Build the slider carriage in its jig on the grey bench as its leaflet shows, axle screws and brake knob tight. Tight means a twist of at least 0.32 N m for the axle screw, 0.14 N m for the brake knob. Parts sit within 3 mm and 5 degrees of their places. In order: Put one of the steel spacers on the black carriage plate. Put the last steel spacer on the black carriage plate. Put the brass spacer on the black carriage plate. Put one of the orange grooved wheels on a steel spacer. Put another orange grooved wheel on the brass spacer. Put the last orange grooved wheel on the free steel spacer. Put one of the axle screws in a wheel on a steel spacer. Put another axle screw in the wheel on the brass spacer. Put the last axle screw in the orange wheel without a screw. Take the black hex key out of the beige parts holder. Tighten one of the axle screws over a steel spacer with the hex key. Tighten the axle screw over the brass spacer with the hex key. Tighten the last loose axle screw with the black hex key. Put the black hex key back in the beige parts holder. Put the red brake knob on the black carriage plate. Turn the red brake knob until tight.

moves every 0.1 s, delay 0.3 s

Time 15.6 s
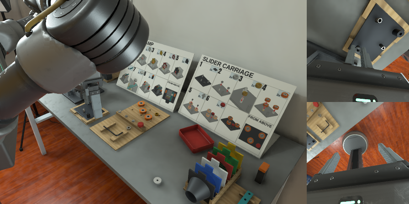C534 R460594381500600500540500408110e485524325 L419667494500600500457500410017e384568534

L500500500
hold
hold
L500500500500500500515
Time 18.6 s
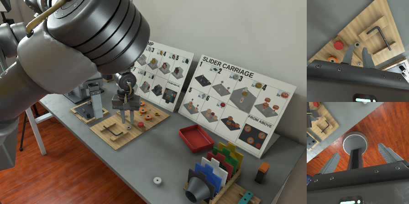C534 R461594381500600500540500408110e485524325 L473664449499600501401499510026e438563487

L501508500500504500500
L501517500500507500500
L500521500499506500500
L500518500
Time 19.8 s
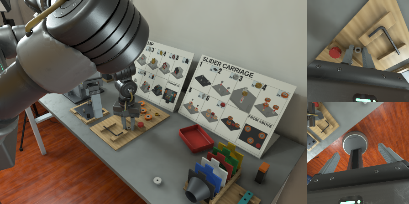C534 R461594381500600500540500408110e485524325 L474673449500600500401500517023e439569487

L500500500500500500493
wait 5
L500493500
L499484500
L496471503
L490464507e490470510
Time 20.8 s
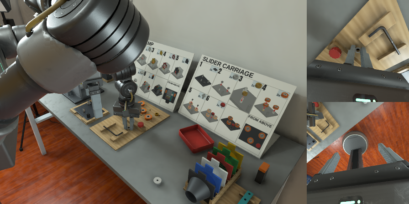C534 R461594382500600500540500408110e485524325 L474673449500600500401500517017e439570487

L479467517
L467478526
L460488532
L459494533
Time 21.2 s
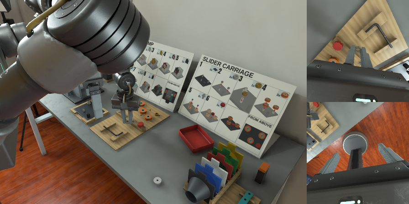C534 R461594381500600500540500408110e485524325 L472662450500600500401500517017e436562489

L459498533
L459501532e468496533
L461505531
L463509529
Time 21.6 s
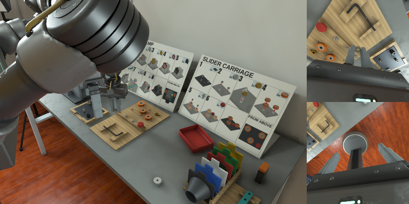C534 R461594382500600500540500408110e485524325 L457656462500600500401500517017e425556504

L469513525
L477516518
L486515511
L494511504501500500500
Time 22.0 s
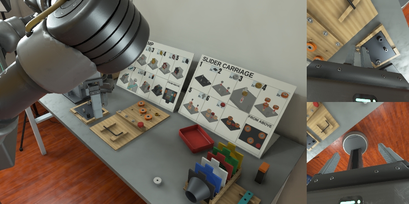C534 R461594381500600500540500408110e485524325 L441658474500600500401500517017e411556517

L499505501
hold
hold
hold
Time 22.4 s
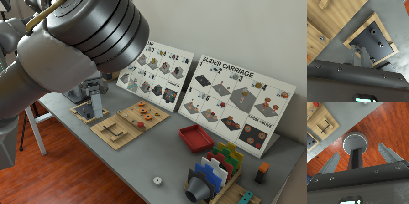C534 R461594382500600500540500408110e485524325 L434663480500600500401500517017e406561522

L500502500
L500504500
L500506500
L500506500
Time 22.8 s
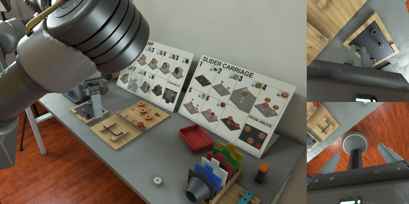C534 R461594382500600500540500408110e485524325 L434664480500600500401500517017e406561522

L499508500e498512504
L500510500e499516503
L500511500e500514502
L500510500
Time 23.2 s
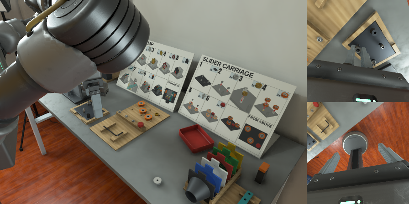C534 R461594382500600500540500408110e485524325 L434666480499600500401499517017e406563522

hold
L500502500
hold
hold
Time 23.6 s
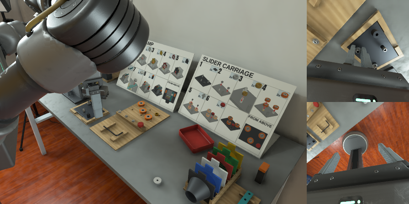C534 R461594382500600500540500408110e485524325 L434670480500600500401500517017e406568523

L500500500500500500515
L500500500500500500509
hold
hold
L500496500
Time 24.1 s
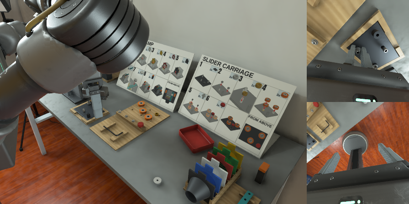C534 R461594382500600500540500408110e485524325 L434671480500600500401500517017e406568523

L500489500
L506479499500497500500
L516471498500491500500
L530471497500484500500
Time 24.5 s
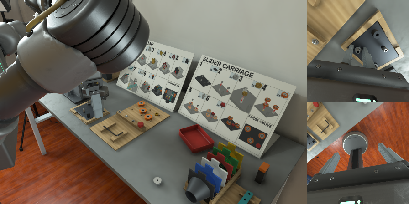C534 R461594382500600500540500408110e485524325 L434670480500600500401500517026e406568523

L544478496500478500500
L552488496500475500500
L555493496500474500500e529497475
L555496496500474500500e530499472
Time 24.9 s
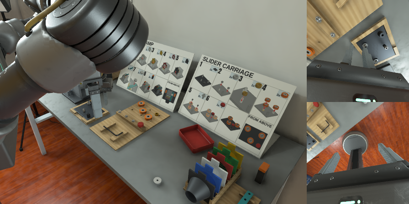C534 R460594382500600500540500408110e485524325 L443659479500600500400500501026e408561521

L555497496500474500500
L555500495500474499500
L555502495501474499500
L554505496501474500500
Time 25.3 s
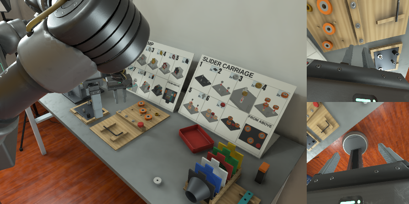C534 R461594382500600500540500408110e485524325 L465656478499600500407499464026e419560511

L554507496500474500500
L551511497500476499500
L545515497501478499500
L532516498501483499500
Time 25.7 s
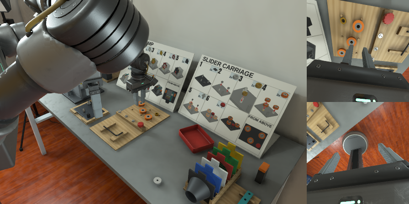C534 R461594382500600500540500408110e485524325 L488657476499600500426499433026e432565496

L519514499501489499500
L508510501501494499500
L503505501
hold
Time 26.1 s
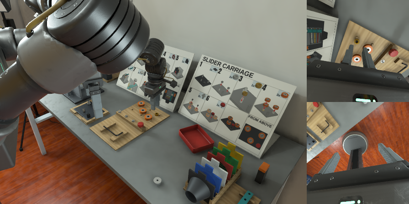C534 R461594381500600500540500408110e485524325 L504662475499600499448499415026e444575475

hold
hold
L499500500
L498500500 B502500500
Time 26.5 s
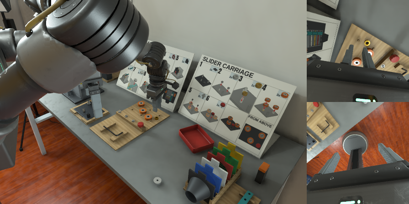C534 R461594382500600500540500408110e485524325 L506664475500600500451500413026e445579470

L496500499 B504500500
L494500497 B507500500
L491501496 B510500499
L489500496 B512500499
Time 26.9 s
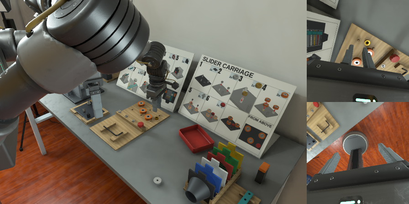C534 R461594382500600500540500408110e485524325 L505664475500600500451500413026e445578471

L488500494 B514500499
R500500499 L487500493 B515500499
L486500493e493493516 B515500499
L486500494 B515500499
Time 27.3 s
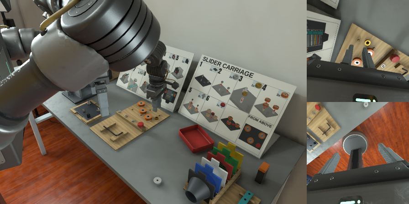C534 R465594384500600500540500408110e489524327 L505665475500600500451500413026e447576479

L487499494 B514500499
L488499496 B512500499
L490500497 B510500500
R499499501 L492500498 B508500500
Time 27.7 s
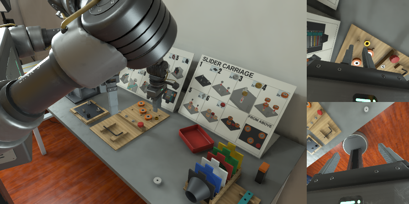C534 R471594386500600500540500408110e494524329 L506664475500600500451500413026e449574488

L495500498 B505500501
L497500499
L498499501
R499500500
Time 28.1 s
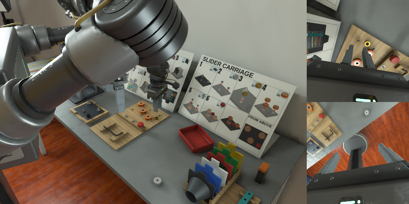C534 R474594387500600500540500408110e498524330 L506665475500600500451500413026e452574494

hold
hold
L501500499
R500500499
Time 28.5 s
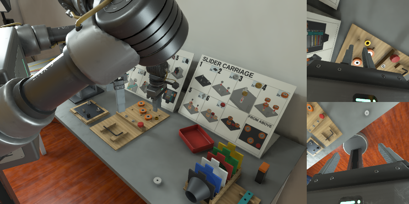C534 R474594388500600500540500408110e499524331 L506664475500600500451500413026e452574495

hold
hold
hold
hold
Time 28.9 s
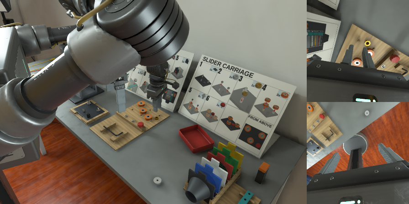C534 R475594388500600500540500408110e499524331 L506664475500600500451500413026e452574495

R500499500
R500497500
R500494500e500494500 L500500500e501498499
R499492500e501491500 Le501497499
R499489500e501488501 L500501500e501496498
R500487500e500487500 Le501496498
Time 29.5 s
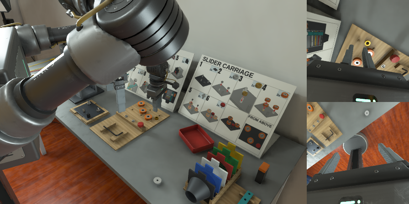C534 R475594388500600500540500408110e499524331 L506664475500600500451500413026e452574495

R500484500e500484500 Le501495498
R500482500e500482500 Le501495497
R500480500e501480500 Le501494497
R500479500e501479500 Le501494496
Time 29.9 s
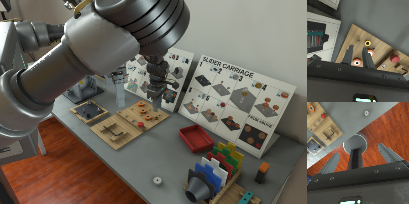C534 R475589388500600500540500408110e499519331 L506665475500600500451500413026e452572494

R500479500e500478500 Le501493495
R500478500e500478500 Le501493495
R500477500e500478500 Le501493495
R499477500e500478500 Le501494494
